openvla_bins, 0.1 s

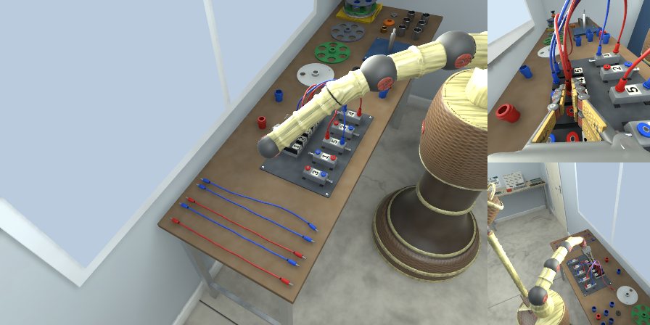R 223 -154 1474, 49 -36 80, 84 43 -32, 12. Base. Camera 2012, -11 -62 -78

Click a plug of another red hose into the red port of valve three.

129 131 132 126 128 128 1 128 128 128
